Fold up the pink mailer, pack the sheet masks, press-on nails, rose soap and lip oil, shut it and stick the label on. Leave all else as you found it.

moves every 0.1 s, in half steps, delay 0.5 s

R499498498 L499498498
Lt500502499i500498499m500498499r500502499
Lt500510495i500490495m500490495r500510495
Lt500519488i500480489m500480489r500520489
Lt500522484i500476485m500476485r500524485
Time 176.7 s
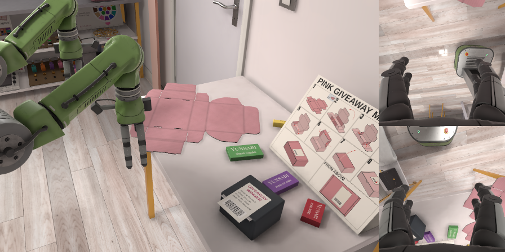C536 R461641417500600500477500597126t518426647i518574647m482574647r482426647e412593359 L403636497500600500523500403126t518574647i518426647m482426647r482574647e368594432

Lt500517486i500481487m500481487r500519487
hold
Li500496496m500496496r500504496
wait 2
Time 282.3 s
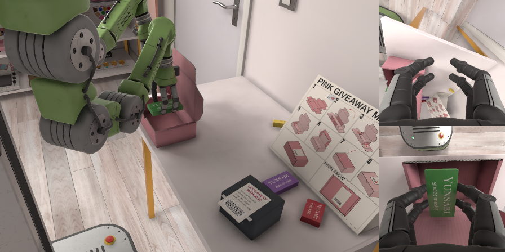C536 R478652484500600499459501591052t519466646i518534646m482534646r482466646e454615416 L469640555535593485566487574031t518524646i518477647m482476646r482524646e414609500

R502544496
R501538497
R499530498t500516496i500477495m500477494r500523494
R499516498t500506499i500492499m500492499r500508499
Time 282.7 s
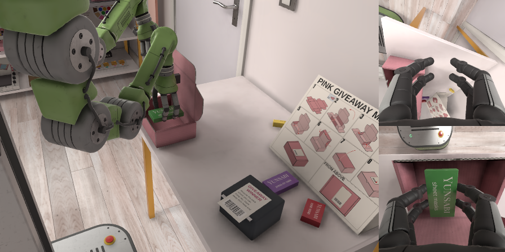C536 R479660485500600500458500591052t519466646i518534646m482534646r482466646e454620415 L469641555535593485566488574031t518524646i518477647m482476646r482524646e414609500

R501506497t500499500i500501500m500501500r500499500
Rt500499500i500501500m500501500r500499500
Rt500498500i500501500m500501500r500498500
Rt500498500i500501500m500501500r500498500
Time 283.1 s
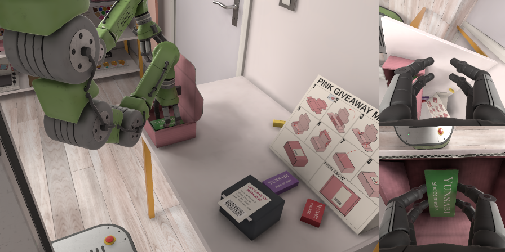C536 R479671485500600500458500591052t519466646i518534646m482534646r482466646e454625414 L469640555535593485566487574031t518524646i518477647m482476646r482524646e414609500

Rt500495500i500504500m500505500r500495500
Ri500505500
Ri500503500
Rm500501500
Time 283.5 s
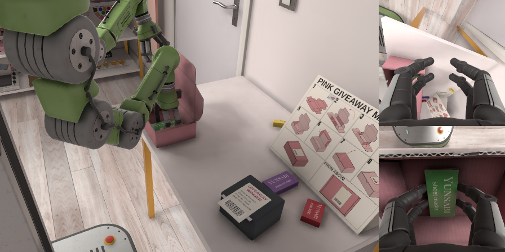C536 R480673485500600500458500591056t519464646i518537646m482536646r482464646e454625414 L469640555535592485566487574031t518524646i518477647m482476646r482524646e414609500

hold
hold
R499460498
R499424498
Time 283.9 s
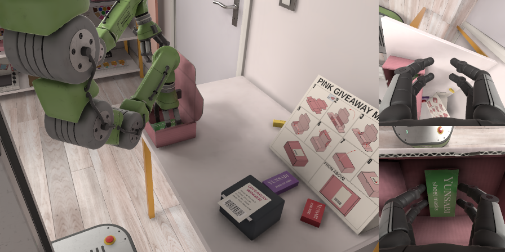C536 R480673485500600500458500591065t519460646i518540646m482540647r482460646e454626414 L469641555535593485566488574031t518524646i518477647m482476646r482524646e414609500

R500410493
R503416482
R508438451
R514464419497498499500
R523484399
R534496398498498501500
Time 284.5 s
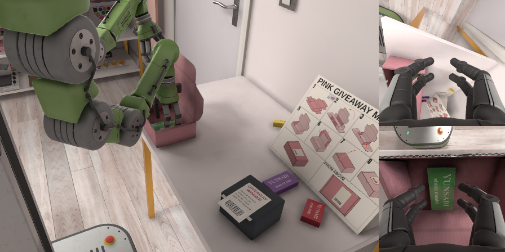C536 R480665485500600501458499591065t519459646i518541646m482541646r482459646e454623415 L469641555535593485566488574031t518524646i518477647m482476646r482524646e414609500

R548500405498498501500
R560500414t500499500i500501500m500501500r500499500
R573500423497498499500
R582502431497496499500
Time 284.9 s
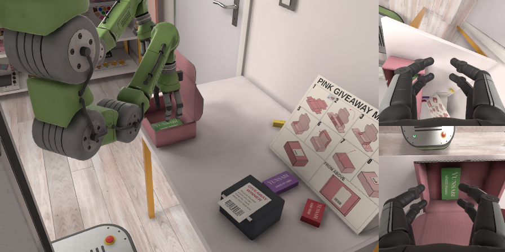C536 R481652476500600501457499590066t519459646i518541646m482541646r482459646e453617408 L469641555535592484566488574031t518524646i518477647m482476646r482524646e414609500

R587502435i500501500
R589500439
R590502441499498498500
R590504443
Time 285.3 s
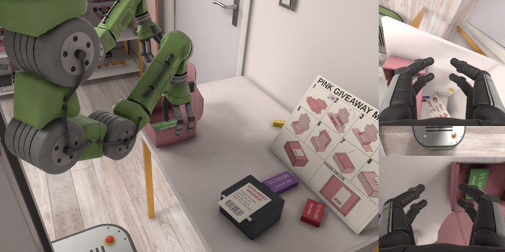C536 R491651455500600501456499590066t519459646i518541646m482541646r482459646e452617395 L469640555535592484566488574031t518524646i518477647m482476646r482524646e415609500

R589506446499498498500
R590508448499498498500
R589510450499498498500
R590510452
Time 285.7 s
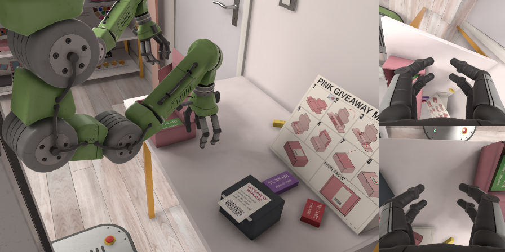C536 R510652442499600501455499589067t519458646i518542646m482542646r482458646e457616392 L469640555535592485566488574031t518524646i518477647m482476646r482524646e414609500

R590510452501498497500
R590510452
R589510453500498496500
R582510457
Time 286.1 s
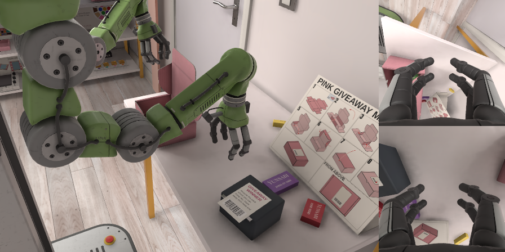C536 R529653430499600500453499588067t519458646i518542646m482542646r482458646e467615392 L469640555535592485566487574031t518524646i518477647m482476646r482524646e414609500

R551504472499498498500
R517500490
R501498497
R497498499501500497500
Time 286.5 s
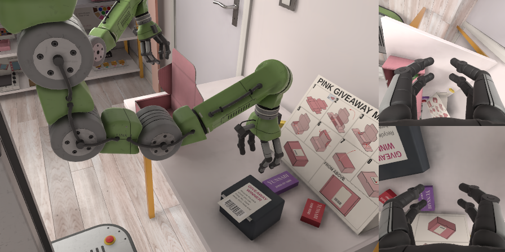C536 R549656420499600500452499588067t519458646i518542646m482542646r482458646e480613392 L469640555535592485566487574031t518524646i518477647m482476646r482524646e414609500

hold
R502504499
R511522503
R519542507
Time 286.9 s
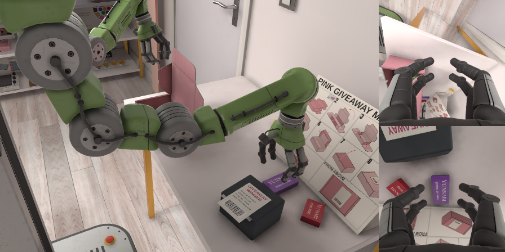C536 R561658415499600500451500587067t519458646i518542646m482542646r482458646e489610392 L469640555535593485566487574031t518524646i518477647m482476646r482524646e414609500

R519548507
R515548505
R508542502
R503536501
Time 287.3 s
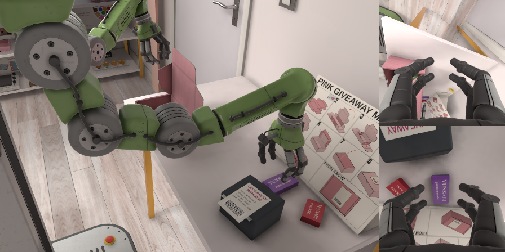C536 R561658415500600500451500587067t519458646i518542646m482542646r482458646e489611392 L469640555535593485566487574031t518524646i518477647m482476646r482524646e414609500

R499520498
hold
R499500498
Rt500503500i500497500m500497500r500503500
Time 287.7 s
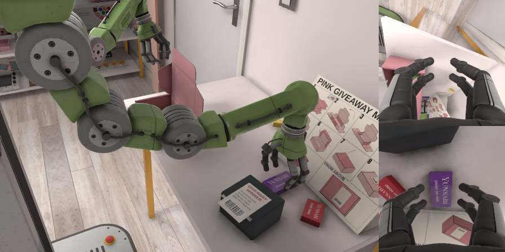C536 R565668416499600500451500587067t519458646i518542646m482542646r482458646e492613393 L469641555535593485566488574031t518524646i518477647m482476646r482524646e414609500

Rt500505500i500495500m500495500r500505500
Rt500505500i500495500m500495500
Rt500505500i500495500m500495500r500505500
Rt500505500i500495500m500495500r500505500
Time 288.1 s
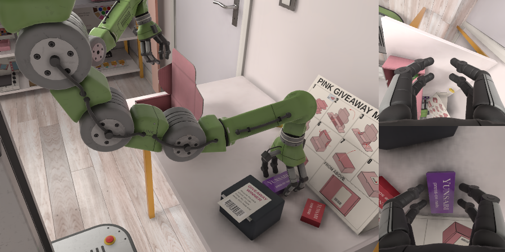C536 R565673417500600500451500587067t519458646i518542646m482542646r482458646e492614393 L469640555535593485566487574031t518524646i518477647m482476646r482524646e414609500

Rt500505500i500495500m500495500r500505500
Rt500505500i500495500m500495500r500505500
Rt500501500i500495500m500495500r500505500
Rt500503499i500495499m500495499
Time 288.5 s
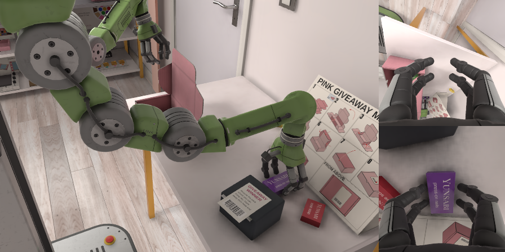C536 R565673417500600500451500587059t519463646i518538646m482538646r482462646e492614393 L469640555535593485566488574031t518524646i518477647m482476646r482524646e414609500

Rt500512497i500483496m500483496r500516496
Rt500520495i500473492m500473492r500527492
Rt500521494i500470490m500470490r500530490
hold
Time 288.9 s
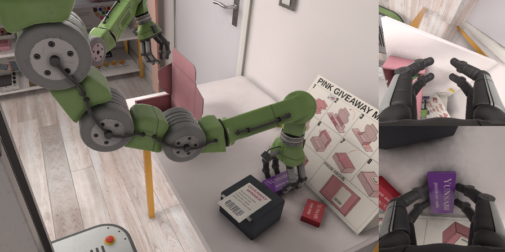C536 R565673417500600500451500587049t519467647i518533647m482532647r482467647e492614393 L469640555535593485566487574031t518524646i518477647m482476646r482524646e414609500

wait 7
R497462499
R490428503
R465428516
R439446530
R420464542498502501500
R411478547
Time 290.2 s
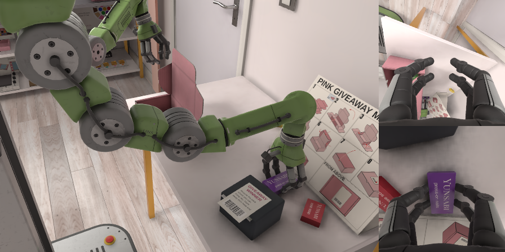C536 R565673417500600500451500587045t519470646i518531646m482530646r482470646e492614393 L469640555535593485566487574031t518524646i518477647m482476646r482524646e414609500

R408486549499502503500
R408486549
R408486549501502502500
R409486546
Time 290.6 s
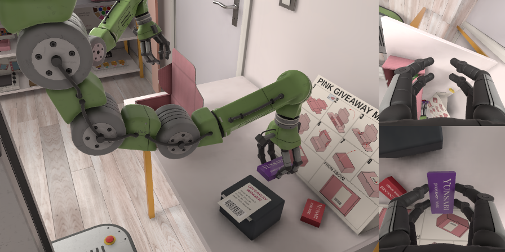C536 R559660420501600500451500587045t519470646i518531646m482530646r482470646e487613394 L469640555535593485566488574031t518524646i518477647m482476646r482524646e414609500

R408486544499502503500
R405486544
R403490540501502502500
R401492534501502502500
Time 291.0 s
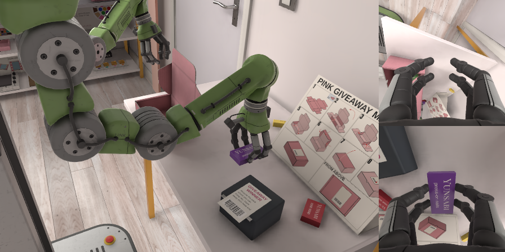C536 R539656431501600500452501588045t519470646i518531646m482530646r482470646e474616395 L469641555535593485566488574031t518524646i518477647m482476646r482524646e414609500

R400496528499502503500
R400498528499502503500
R402498536
R410498545501502502500
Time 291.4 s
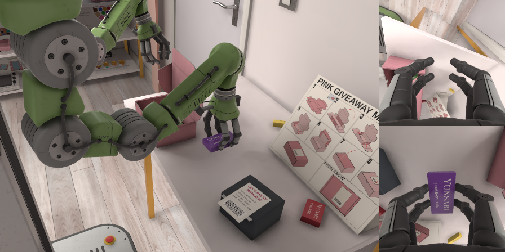C536 R519653441501600500454501589045t519470646i518531646m482530646r482470646e463616395 L469640555535593485566488574031t518524646i518477647m482476646r482524646e414609500

R425500562
R443500576501502502500
R462500588501502502500
R477500593501502502500
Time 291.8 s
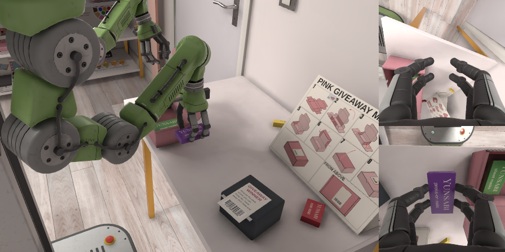C536 R498652448501600500455501589045t519470646i518531646m482530646r482470646e453617392 L469640555535593485566488574031t518524646i518477647m482476646r482524646e414609500

R484498594
R487496587503502501500
R491496555
R497496518
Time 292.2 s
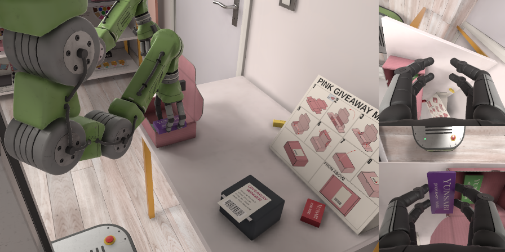C536 R482652462501600500456501590045t519470646i518531646m482530646r482470646e450617397 L469640555535593485566487574031t518524646i518477647m482476646r482524646e415609500

hold
R500496496
R499502498
R503526501
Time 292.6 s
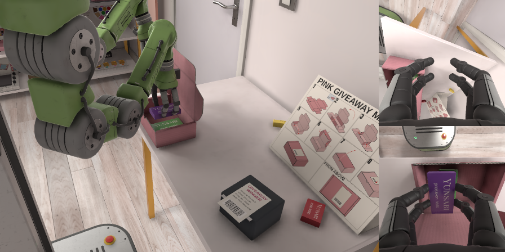C536 R479652482500600499458501591045t519470646i518531646m482530646r482470646e454616414 L469641555535593485566487574031t518524646i518477647m482476646r482524646e415609500

R505552501e502524496
R507558500
R504554500
R502544499
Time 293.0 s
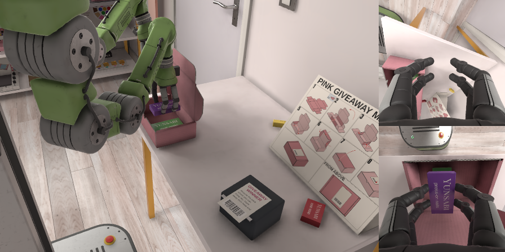C536 R478652484500600500458500591045t519470646i518531646m482530646r482470646e454616416 L469640555535593485566487574031t518524646i518477647m482476646r482524646e414609500

R500534496t500515496i500478494m500478494r500522494
R498518497t500505499i500492499m500492499r500508499
R499506498t500499500i500501500m500501500r500499500
Rt500499500i500501500m500501500r500499500
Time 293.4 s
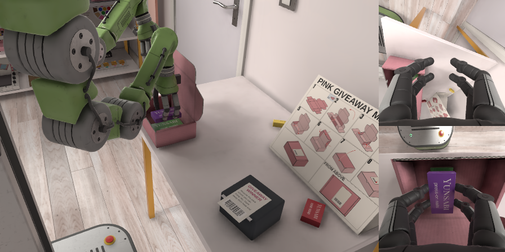C536 R479661485500600499458501591045t519470646i518531646m482530646r482470646e454620416 L469641555535592485566488574031t518524646i518477647m482476646r482524646e414609500

Rt500499500i500501500m500501500r500499500
Rt500498500i500502500m500501500r500499500
Rt500495500i500505500m500505500r500496500
Rt500495500i500505500m500506500r500495500
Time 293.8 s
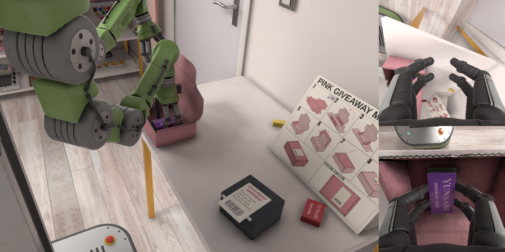C536 R480669485500600500458500591046t519469646i518531646m482531646r482469646e454624415 L469640555535593485566487574031t518524646i518477647m482476646r482524646e414609500

Rt500497500i500503500m500504500r500496500
Rr500498500
hold
hold
R499462498
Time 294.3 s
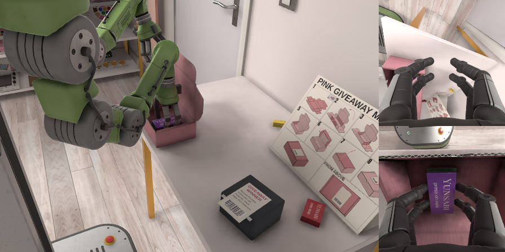C536 R480669485500600500458500591054t519465646i518535646m482534647r482466646e454624415 L469641555535593485566488574031t518524646i518477647m482476646r482524646e415609500

R500428496
R501420478
R502432454498498501500
R504456425
R507484404498496501500
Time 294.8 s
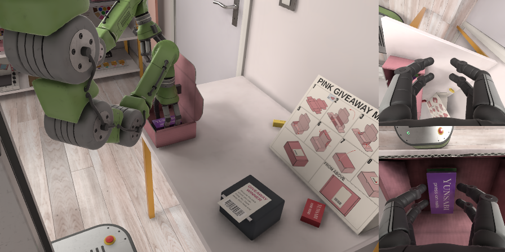C536 R480669485500600500458500591059t519462646i518538646m482538647r482462646e454624415 L469640555535593485566487574031t518524646i518477647m482476646r482524646e414609500

R516498395
R526500400498496501500
R548500413497496499500
R568500426497496499500t500498500i500502500m500502500r500498500
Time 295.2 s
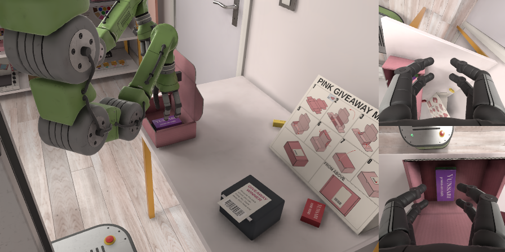C536 R480654481500600501457500590059t519462646i518538646m482538647r482462646e454618413 L469641555535592484566488574031t518524646i518477647m482476646r482524646e414609500

R583500445497496499500
R594502459497494499500i500502500
R597502462499494498500
R594502459500492500500
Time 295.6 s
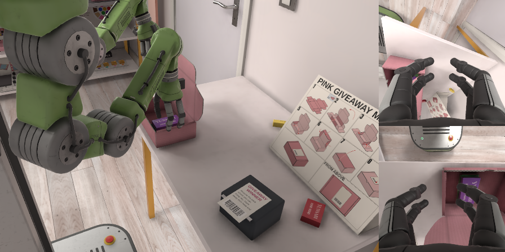C536 R484652460500600501455499589059t519462646i518538646m482538647r482462646e450618396 L469640555535592484566488574031t518524646i518477647m482476646r482524646e415609500

R590500452499490498500
R586502445499488498500
R580504440499486498500
R575504435501484497500
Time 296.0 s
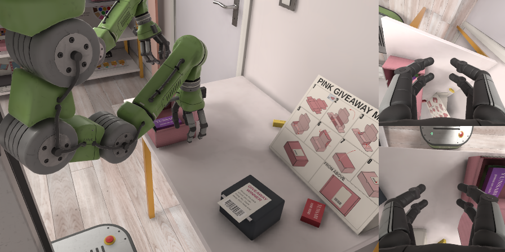C536 R501652448500600500452500588063t519461646i518539646m482539647r482461646e454616393 L469640555535592485566487574031t518524646i518477647m482476646r482524646e415609500

R574504434501482497500
R573504432499482498500
R572506430499482498500
R572506433501484497500
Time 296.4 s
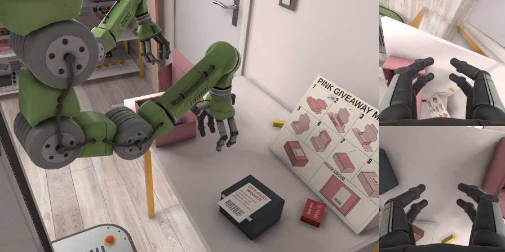C536 R521652438499600500446499584063t519460646i518540646m482540646r482460646e463614394 L469640555535592485566487574031t518524646i518477647m482476646r482524646e414609500

R572504433499484498500
R572504433499482498500
R572504433501482497500
R571504431501484497500
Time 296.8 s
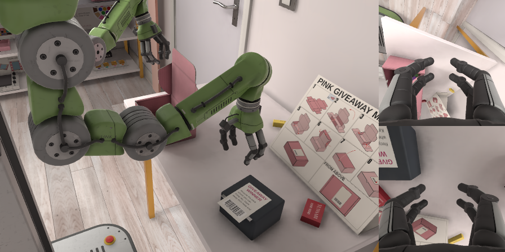C536 R537654424499600500435499576063t519460646i518540646m482540646r482460646e471613392 L469640555535592485566487574031t518524646i518477647m482476646r482524646e414609500

R571504431499484498500
R572504433499482498500
R573504432501482497500
R568504438501484497500
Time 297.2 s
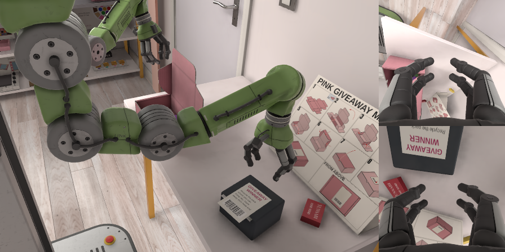C536 R553655410499600500426499567063t519460646i518540646m482540646r482460646e482610389 L469640555535592485566487574031t518524646i518477647m482476646r482524646e414609500

R542502461
hold
hold
R497496502499498498500
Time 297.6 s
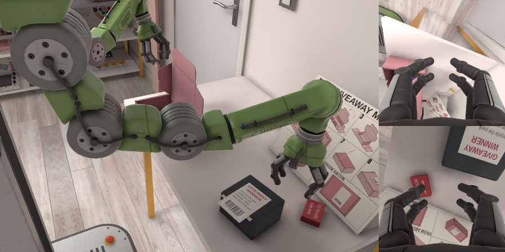C536 R569656395499600500418499557063t519460646i518540646m482540646r482460646e494605384 L469640555535593485566487574031t518524646i518477647m482476646r482524646e414609500

Re497452502
hold
R499500498
hold
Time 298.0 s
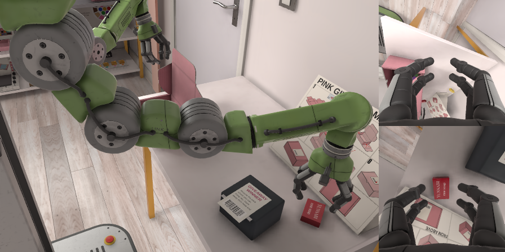C536 R579657387499600500414499551063t519460646i518540646m482540646r482460646e502601381 L469640555535593485566487574031t518524646i518477647m482476646r482524646e414609500

R499512503
R506532510
R510546513
R509550511
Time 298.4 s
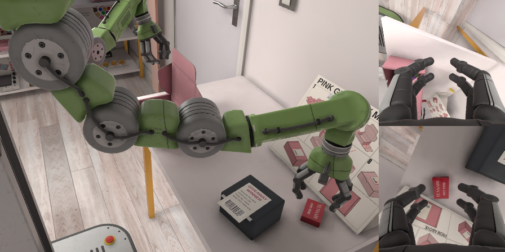C536 R579657387500600500413500550063t519460646i518540646m482540646r482460646e502601381 L469640555535593485566487574031t518524646i518477647m482476646r482524646e414609500

R504546507
R499540503
R498528501
R497512499
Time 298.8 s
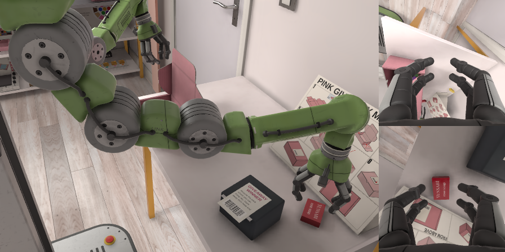C536 R579661388499600500414500550063t519460646i518540646m482540646r482460646e503602381 L469640555535593485566487574031t518524646i518477647m482476646r482524646e414609500

hold
hold
Rt500505500i500495500m500495500r500505500
hold
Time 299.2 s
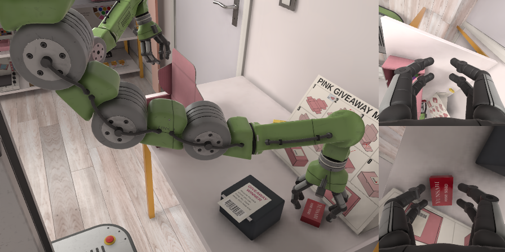C536 R581671390499600500414499550063t519460646i518540646m482540646r482460646e504604382 L469640555535593485566487574031t518524646i518477647m482476646r482524646e414609500

Rt500505500i500495500m500495500r500505500
Rt500505500i500495500m500495500r500505500
Rt500505500i500495500m500495500r500505500
Rt500505500i500495500m500495500r500505500
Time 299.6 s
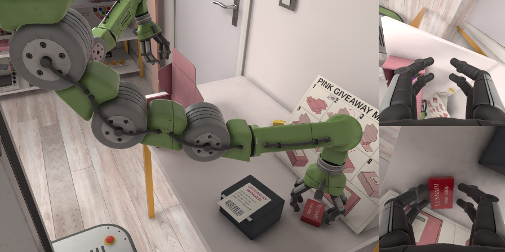C536 R581673390500600500414500550063t519460646i518540646m482540646r482460646e504605382 L469640555535593485566487574031t518524646i518477647m482476646r482524646e414609500

Rt500505500i500495500m500495500r500505500
Rt500499500i500500501m500499500r500501500
Rt500507498i500489497m500489497r500511497
Rt500516495i500477493m500477493r500522493
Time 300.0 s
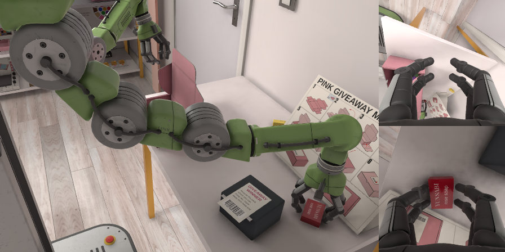C536 R581673390500600500414500550050t519467646i518533646m482533647r482467646e504605382 L469640555535593485566487574031t518524646i518477647m482476646r482524646e414609500

Rt500522493i500469489m500469489r500530489
R499498498
Ri500471490m500471490r500529490
hold
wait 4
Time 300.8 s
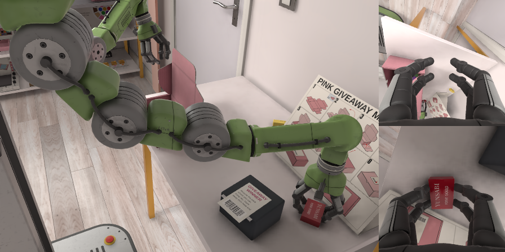C536 R581673390500600500414500550042t519471646i518529646m482529646r482471646e504605382 L469640555535593485566487574031t518524646i518477647m482476646r482524646e414609500

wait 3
R497460499
R496424500
R491408505500498500500
R479416515500494500500
R455438537500490500500
R430466559501486502500
R419480568499484503500
R416486570499482503500
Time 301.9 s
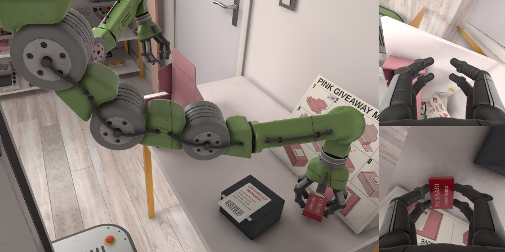C536 R581665390500600500414500550042t519471646i518529646m482529646r482471646e504603382 L469640555535593485566488574031t518524646i518477647m482476646r482524646e414609500

R416488570499482503500
R416490570501482502500
R416490570501480502500
R416490570499480503500
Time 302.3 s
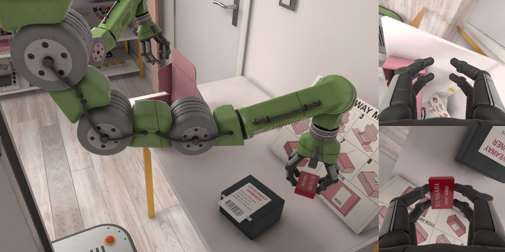C536 R572652397501600500410501544042t519471646i518529646m482529646r482471646e496603385 L469640555535593485566488574031t518524646i518477647m482476646r482524646e414609500

R415488568499482503500
R414490566501482502500
R411492561501482502500e450492507 Le501502502
R407494559499482503500
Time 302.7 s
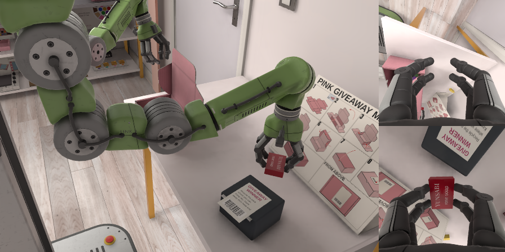C536 R554649413501600500405501532042t519471646i518529646m482529646r482471646e482607390 L469640555535593485566488574031t518524646i518477647m482476646r482524646e414609500

R404494554501482502500
R404498549501482502500
R401498546501482502500
R400498544501482502500
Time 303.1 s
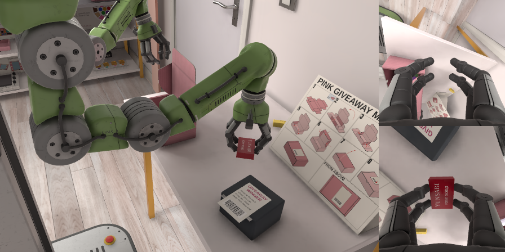C536 R536647428501600500402501518042t519471646i518529646m482529646r482471646e471608393 L469641555535593485566488574031t518524646i518477647m482476646r482524646e414609500

R400500544500482504500
R401500546499482503500
R406500553501480502500
R414502562501480502500
